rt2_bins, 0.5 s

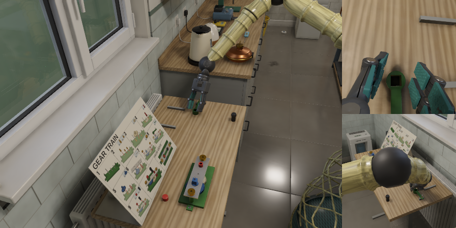R 813 -349 44, 31 48 -82, 84 -55 -1, 48. Camera 873 882 924, 5 -80 -60, -100 -1 -6

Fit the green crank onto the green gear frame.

0 128 128 121 128 128 128 146
